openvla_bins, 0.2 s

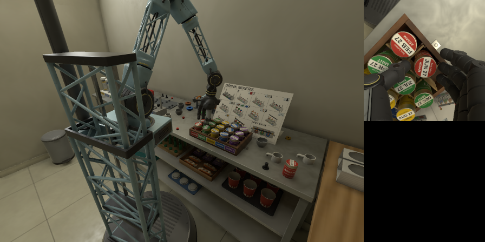R 145 -5 1050, -13 84 53, -5 -54 84, 56, tips 0 -40 176, 30 38 178, 0 39 178, -30 38 178. Base. Camera 1367, -3 -89 -46

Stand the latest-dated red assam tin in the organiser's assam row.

129 122 126 128 128 128 93 128 128 128 128 128 128 128 128 128 128 128 128 128 128 128
